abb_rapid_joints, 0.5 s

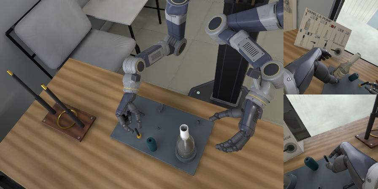R joints 67 9 -55 107 30 -57 40, 536 -217 62, 42 64 -64, 83 -56 -1, 8, tips 15 30 124, 15 63 125, 6 44 75, -10 40 66, -21 39 59. L joints -86 57 105 128 5 -67 2, 479 70 162, 46 -73 -50, -85 -53 0, 76, tips 15 -1 124, 21 -92 126, 4 -93 125, -12 -93 122, -28 -94 108. Torso joints 551. Base. Camera 773 108 842, -40 -39 -83, -46 87 -19
T_ROB_R: MoveAbsJ [66.7,9.4,-54.5,106.8,29.7,-56.8,40.0], vmax, fine, tool0;
T_ROB_R: g_MoveTo 7.9;
T_ROB_R: Set_thumb [14.9,30.4,124.5];
T_ROB_R: Set_index [15.2,63.0,125.3];
T_ROB_R: Set_middle [6.1,43.6,74.6];
T_ROB_R: Set_ring [-9.7,40.3,66.4];
T_ROB_R: Set_little [-21.0,39.2,59.2];
T_ROB_L: MoveAbsJ [-85.8,57.2,105.0,127.7,4.5,-67.4,2.4], vmax, fine, tool0;
T_ROB_L: g_MoveTo 76.3;
T_ROB_L: Set_thumb [15.1,-1.1,124.2];
T_ROB_L: Set_index [21.0,-92.1,125.6];
T_ROB_L: Set_middle [4.1,-92.5,125.3];
T_ROB_L: Set_ring [-12.5,-93.3,121.6];
T_ROB_L: Set_little [-27.6,-93.5,107.6];
Set_torso [551.4];
Set_base [0.0,0.0,0.0];

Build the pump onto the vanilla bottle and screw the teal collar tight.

T_ROB_R: MoveAbsJ [65.1,8.6,-55.1,104.6,28.1,-53.8,40.5], vmax, fine, tool0;
T_ROB_R: g_MoveTo 7.7;
T_ROB_R: Set_thumb [15.2,29.9,124.5];
T_ROB_R: Set_index [15.7,63.5,125.7];
T_ROB_R: Set_middle [5.8,43.3,74.1];
T_ROB_R: Set_ring [-9.8,40.4,66.7];
T_ROB_R: Set_little [-21.1,39.4,58.8];
T_ROB_L: g_MoveTo 76.1;
T_ROB_L: Set_thumb [15.2,-1.3,124.0];
T_ROB_L: Set_index [21.0,-92.2,124.9];
T_ROB_L: Set_middle [4.1,-92.7,125.3];
T_ROB_L: Set_ring [-12.5,-93.1,121.6];
T_ROB_L: Set_little [-27.2,-93.8,107.3];
